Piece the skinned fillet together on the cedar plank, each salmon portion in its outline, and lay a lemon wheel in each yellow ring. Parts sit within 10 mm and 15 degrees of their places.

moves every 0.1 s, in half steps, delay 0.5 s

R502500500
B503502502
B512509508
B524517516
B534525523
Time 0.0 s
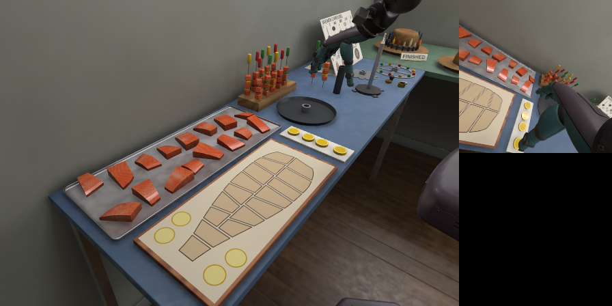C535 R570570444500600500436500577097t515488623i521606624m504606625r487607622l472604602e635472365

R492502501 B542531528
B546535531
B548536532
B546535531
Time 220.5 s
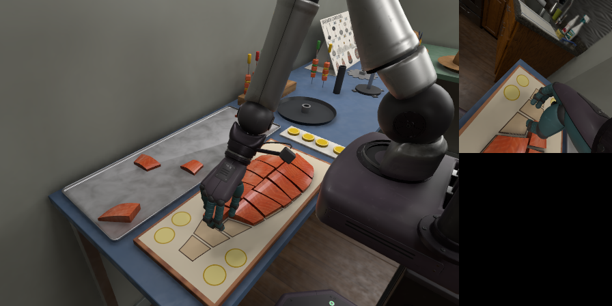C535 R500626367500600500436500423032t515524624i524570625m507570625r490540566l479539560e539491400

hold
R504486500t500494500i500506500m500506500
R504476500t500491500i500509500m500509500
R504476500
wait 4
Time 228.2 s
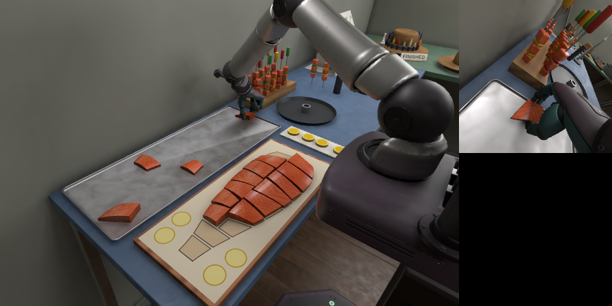C535 R521638516500600500567500575043t515520624i523577626m506578626r490541561l478540556e538526436

hold
hold
hold
Rt500502500
hold
R500498496
Ri500496500
hold
R500498498
Rt500502499
Ri499496499m499496499
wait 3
R499498494
hold
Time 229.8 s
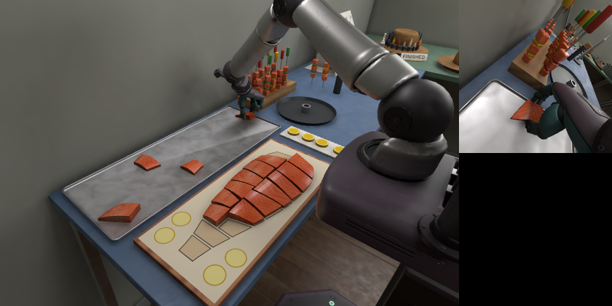C535 R521638516500600500567500575041t515521624i524576626m507577625r490541561l478540556e538526436

hold
hold
R498492498
R498474498
R500454496
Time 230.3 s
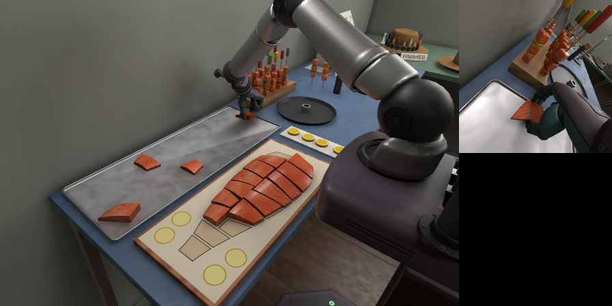C535 R521638516500600500567500575041t515521624i524576625m506577625r490541561l478540556e538526436

R500436484500492500500
R498428468500480500500
R492430431498458502500
R486440394496434502500e523386424
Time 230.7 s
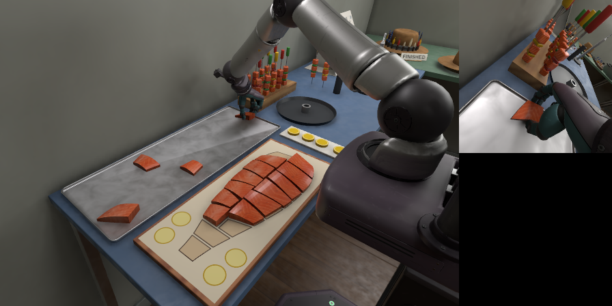C535 R521638515500600500566500575040t515521624i524576625m506576625r490541561l478540556e538526436

R482458361492416503500t500501501i500497501m500497501r500499505l501499504
R480476343487404505500
R479490334483400504500i500499500m501500500r500500503
R479496333480398502500t500504499i500498499m500498499r500500499l500500499
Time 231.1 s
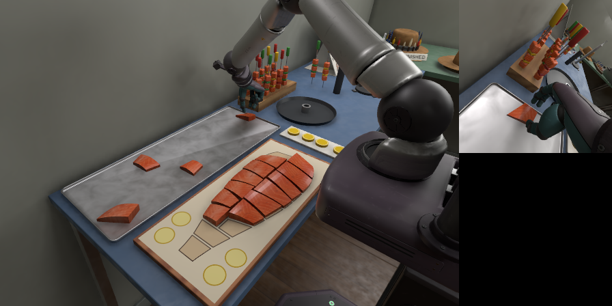C535 R520628512500600500561500579036t515523624i523573625m506574625r490541561l478540556e540518433

R477500332480398498500t500501500i500499500m500498500r499500500l500500501
R475500334480398496500r500500501l500500501e559458479
R475500332485396494500r500500501l500500501
R475500332489396495500t500499500
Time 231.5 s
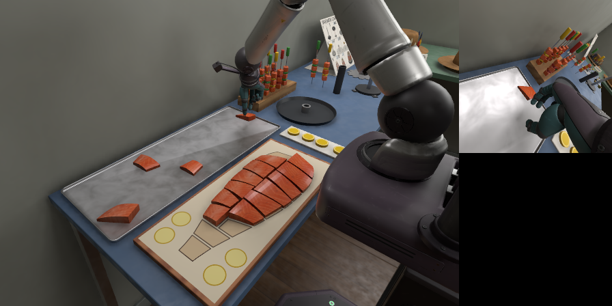C535 R517621490499600495518505598033t515523624i523570626m506571625r490540566l479539559e544500421

R477502334494398495500e514476465
R476502336498400500500e473478437
R477502334502400504500e449480416
R479502331503400508500
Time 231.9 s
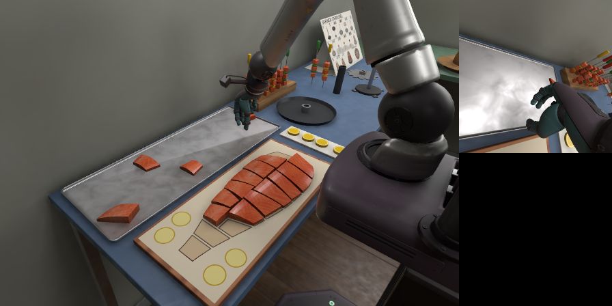C535 R513621462507599485461516591030t515525624i523570626m506569625r490540566l479539560e552490413

R481502331502400514500
R481500333502398518500
R483500335500398520500
R483500333496398520500
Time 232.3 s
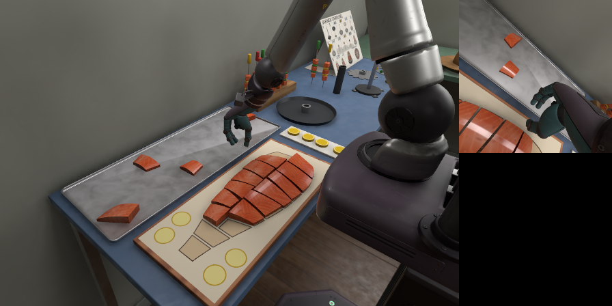C535 R510621435517598490418520553031t515524624i523569626m506569625r490540566l478539560e555485407

R482502337494400517500
R482504343492402513500
R484512361493414509500
R487520386495428506500
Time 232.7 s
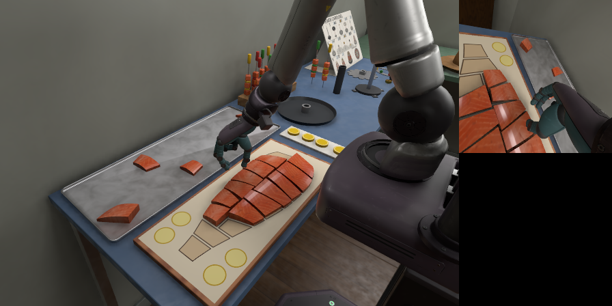C535 R506621407512599501401512499031t515524624i523569626m506569625r490540566l478539560e549483394

R491528420496450502500
R496528451498470502500
R499520478
hold
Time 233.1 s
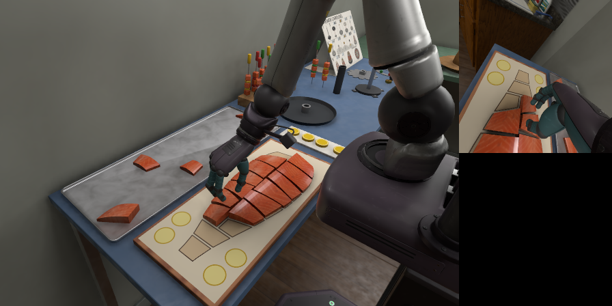C535 R502621380502600502417503445031t515524624i523569626m506569625r490540566l478539560e545484390

hold
hold
R502500500
hold
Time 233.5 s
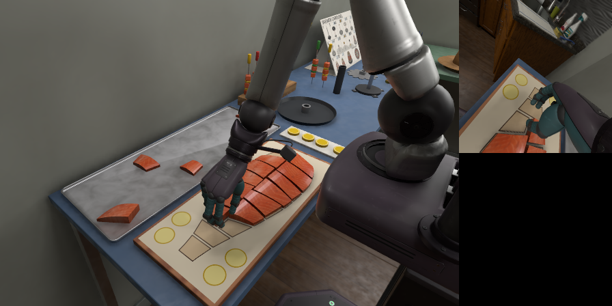C535 R500626367500600501435501424031t515524624i523569626m506569625r490540566l478539560e537488390

R504494500t500491500i500509500m500509500
R504482500
R504476500
R502480500500498500500
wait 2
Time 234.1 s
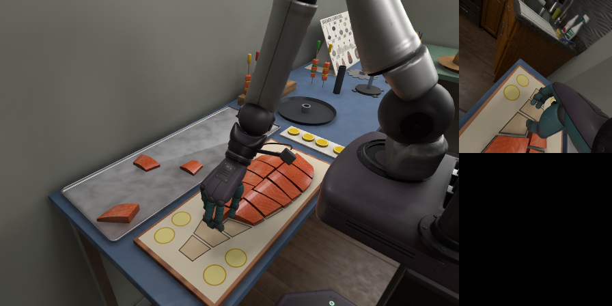C535 R500627367500600500436500423031t515524624i523569626m506569625r490540566l478539560e535489390

R504498500500500500500
R504498500
hold
hold
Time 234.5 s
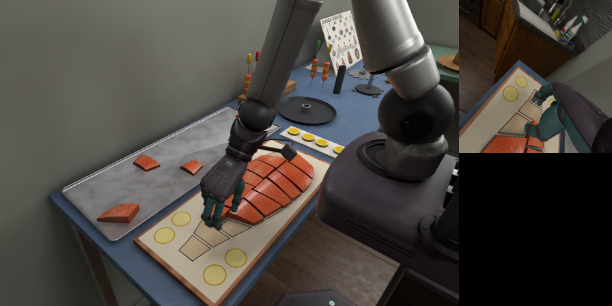C535 R500624367500600500436500423048t515515624i523578626m506578625r490540566l478539560e538487389

hold
R504498502
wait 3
R498492516500506500500t500498500i500502500m500502500
R492484537500516500500
R481482574500530500500
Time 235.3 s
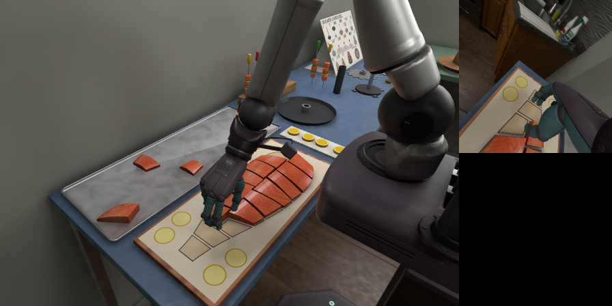C535 R500623367500600500436500423049t515515624i523578626m506578625r490540566l478539560e538487389

R474486606500542500500
R467494633500552500500
R463498649500560500500
R462498657500564500500
R464498659500566502500
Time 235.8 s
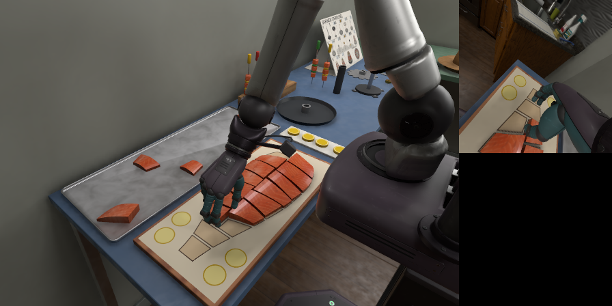C535 R500622369500600500434500425052t515514624i523580626m506580625r490540566l478539560e539486389

R466498659502568502500
R468498659502570500500
R469498662502572500500
R473498662502572500500
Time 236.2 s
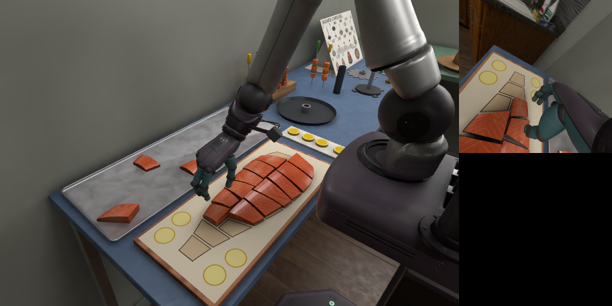C535 R494621389501600500416500445052t515513624i523580626m506580625r490540566l478539560e542486394

R477498662502576500500
R484498661500580500500
R490496662500584502500
R497496663502588502500
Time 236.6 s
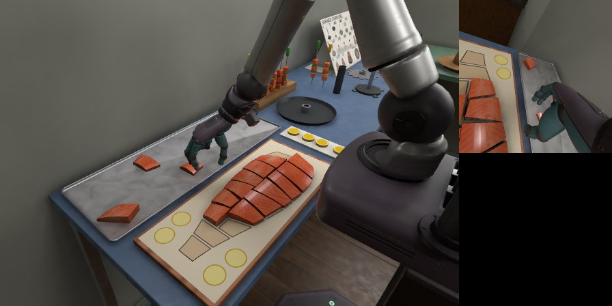C535 R487621415500600500402500482052t515513624i523580626m506580625r490540566l478539560e541489400

R508496662502594500500
R520496661502600500500
R535496653502606500500
R550496647502610500500e482538530
